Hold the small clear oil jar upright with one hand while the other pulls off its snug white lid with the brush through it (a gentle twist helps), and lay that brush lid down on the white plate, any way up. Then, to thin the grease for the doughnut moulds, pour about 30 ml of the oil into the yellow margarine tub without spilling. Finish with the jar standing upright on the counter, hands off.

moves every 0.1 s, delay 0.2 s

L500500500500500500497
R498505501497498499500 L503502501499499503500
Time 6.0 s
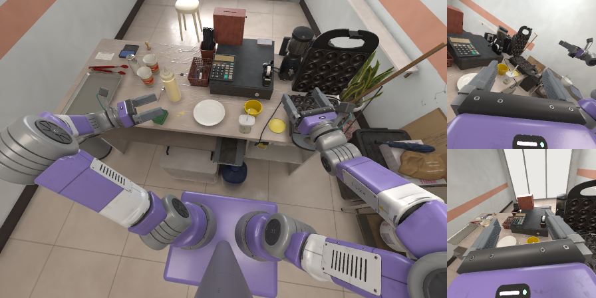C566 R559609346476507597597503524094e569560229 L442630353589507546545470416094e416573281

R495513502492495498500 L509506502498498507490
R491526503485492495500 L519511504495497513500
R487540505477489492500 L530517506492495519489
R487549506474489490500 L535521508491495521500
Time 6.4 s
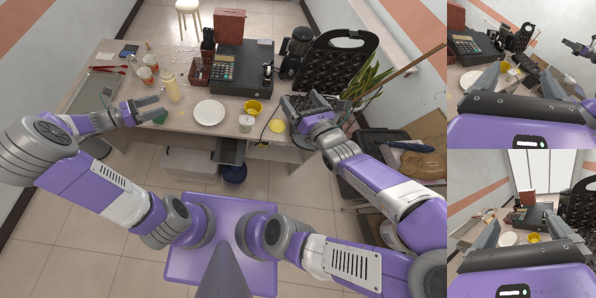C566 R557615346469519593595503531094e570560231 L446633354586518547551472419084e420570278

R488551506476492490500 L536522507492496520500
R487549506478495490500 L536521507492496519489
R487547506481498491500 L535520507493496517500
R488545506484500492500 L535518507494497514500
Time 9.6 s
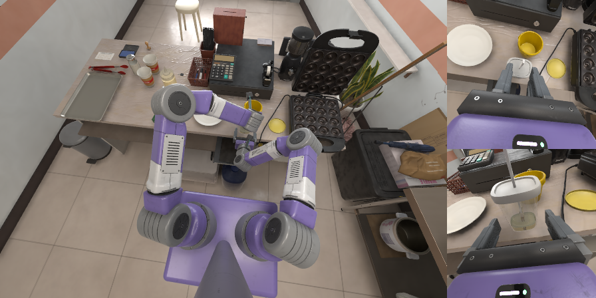C566 R532721381512531594599500487094e573646319 L532685381508575566599500487031e468598325

R503508521 L502516513
R502505515 L501512510
R501502510 L501507506
R501502505 L501503503
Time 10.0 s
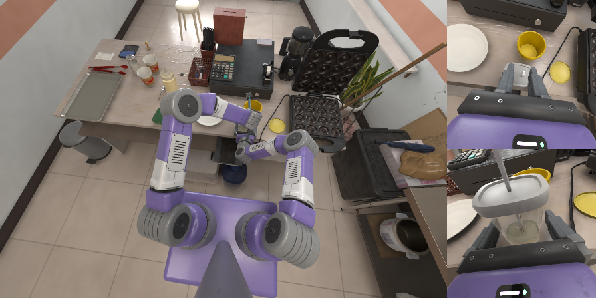C566 R533725391512531594599500487094e571649319 L533693387508575566599501487031e470605328

R501501502 L500501501
hold
R500500500
R500500500500501500460 L500500500500500499468
R500500500500501500460
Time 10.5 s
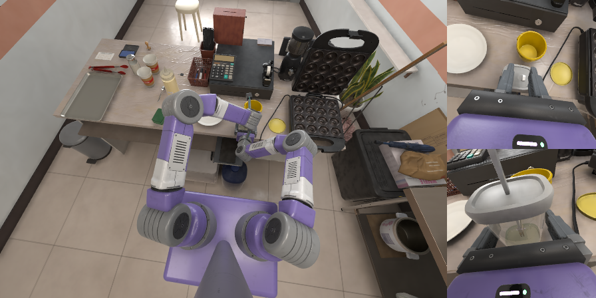C566 R534725392512531594599500487094e571649319 L533693388509575566599501487031e471606328

R499500500500500500460
R500500500500500500460
R500500500500500500490
R500500500500500500490
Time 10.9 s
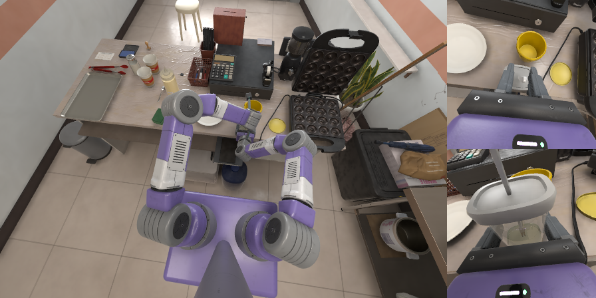C566 R533725392513531594599500487080e570649319 L533693388509574566599500487014e470606328

R500500500500500500490
hold
hold
hold
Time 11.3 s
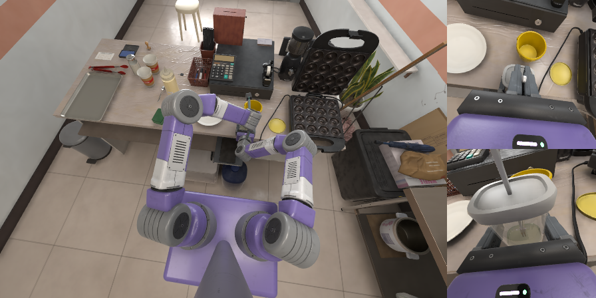C566 R533725392513531594599500487080e571649319 L533693388509574566599500487007e470606328

hold
hold
L500499500
L500498500500501500500
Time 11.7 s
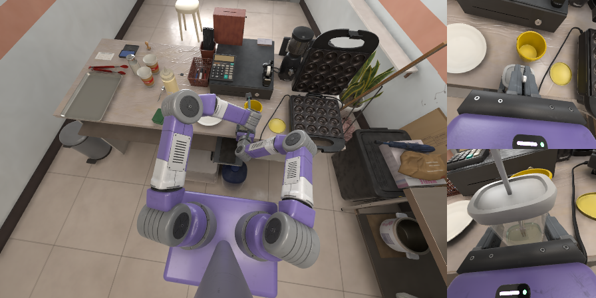C566 R533725392513531594599500487080e571649319 L533693388509574566599500487007e470606328

L501495500500503500500
L501491500500504500500
L500482500500504500500
L500473500500503500500
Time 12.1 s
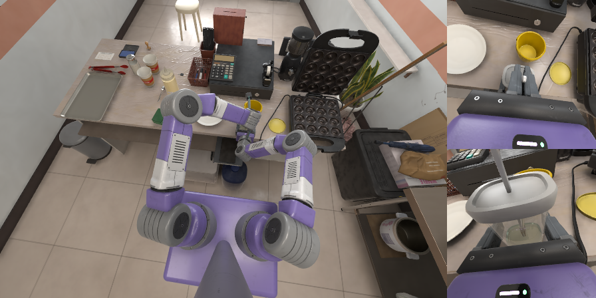C566 R533725392513531594599500487080e571649319 L533691388512574566599500483007e469604328

L500463500
L500457500500501500500
L500456500
L500461500
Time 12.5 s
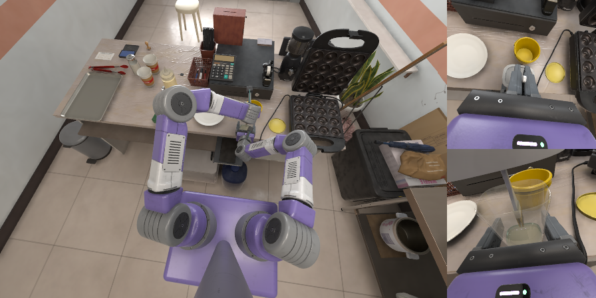C566 R533725392513531594599500487080e571649319 L533679388513574566598500480007e465595323

L501472500
L501483501
L500492501
hold
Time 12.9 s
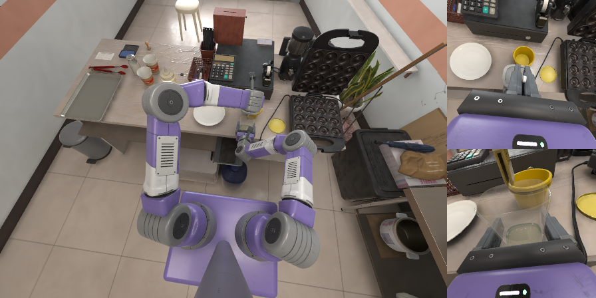C566 R533725392513531594599500487080e570649319 L533663388514574565598500480007e464589320

hold
hold
L494501501499498497500
L487501503498494493500
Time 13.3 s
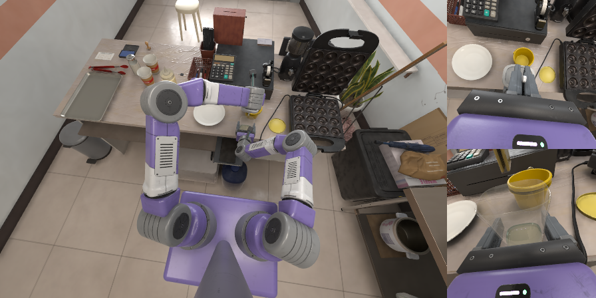C566 R533725392513531594599500487080e571649319 L533663388514574565598500480007e463588320

L477502505496489487500
L470504507494485482500
L462507509491481477500
L458509510489479474500
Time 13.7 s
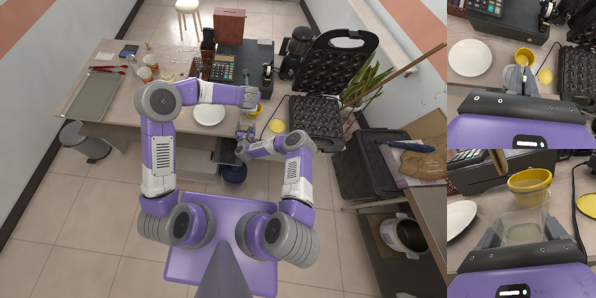C566 R533725392513531594599500487080e570649319 L524664390517575564598481495007e455588319

L458513510488477473500
L461515509488477473500
L463518508487476474500
L464521508486476475500
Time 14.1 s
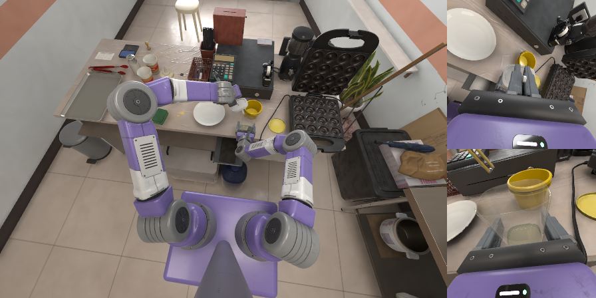C566 R533725392513531594599500487080e571649319 L506669394528577558579447532007e439589317

L464524508485477475500
L465526508484477475500e467527501
Re497497501 L466529507483476476500e465534501
L466532507482477477500e466540501
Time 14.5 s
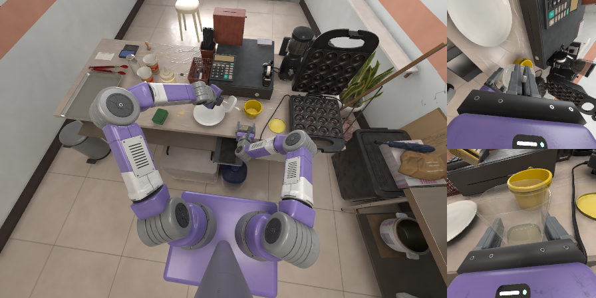C566 R533725392513531594599500487080e570649319 L493678397536577553543436563007e426598317

L467535507481477477500e467546500
L467538507481477477500
L467540507480477478500
L468541507479477480500
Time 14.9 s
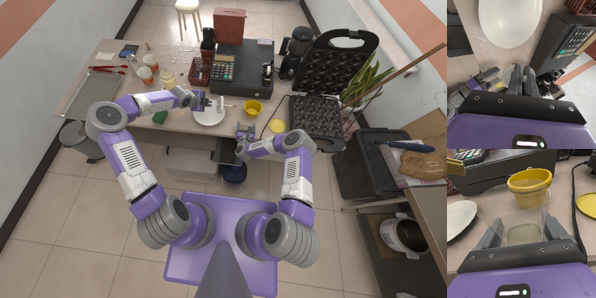C566 R533725392513531594599500487080e570648319 L478692400545576546495451587007e412617317

L471542506480479482500
L475542505483482484500
L482538504487486488500
L488533503491491493500
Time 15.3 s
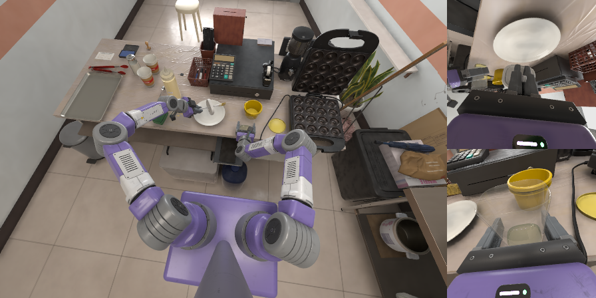C566 R533725392513531594599500487080e570648319 L465710402554574540456485588007e407639315

L494524502496496497500
L498517500499499499500
L500510500
L500505500500500500529
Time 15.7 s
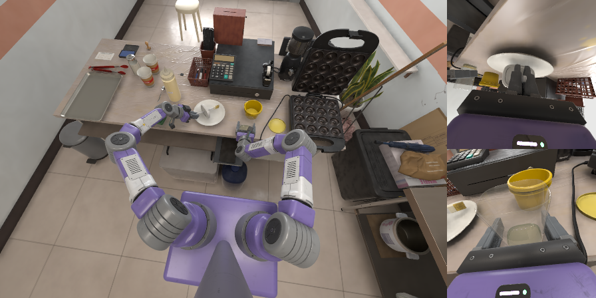C566 R533725392513531594599500487080e570648319 L460724403557573538445500584007e409650316

L500503500
hold
hold
hold
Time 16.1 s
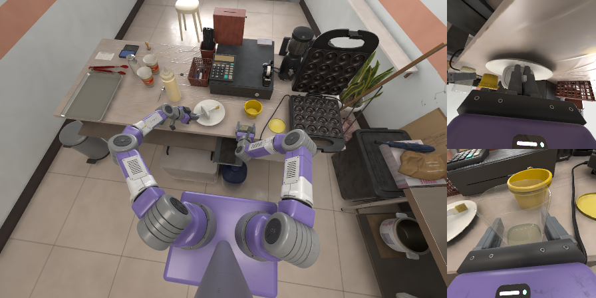C566 R533725392513531594599500487080e570648319 L460725403557573538445500584023e409651316

hold
hold
hold
hold
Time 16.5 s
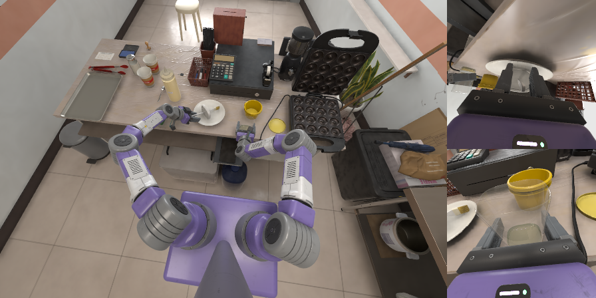C566 R533725392513531594599500487080e570648319 L460725403557573538445500584036e409651316

R500496500 L498497498
R501491500 L495494497
R502483501 L491488494
R503477502 L487482492
